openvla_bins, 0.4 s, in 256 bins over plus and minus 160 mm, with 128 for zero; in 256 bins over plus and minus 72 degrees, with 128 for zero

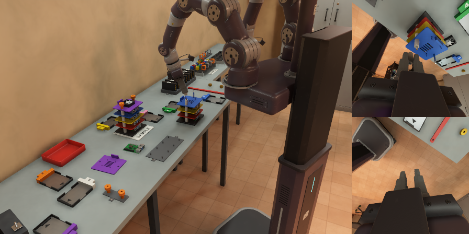R 382 -282 1639, 4 88 47, -20 -46 87, 21. L 42 -132 1434, 37 82 44, -5 -46 89, 13. Base. Camera 1604, -4 -88 -47

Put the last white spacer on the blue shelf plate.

128 128 128 128 128 128 56 147 92 181 128 129 128 0 128 128 128
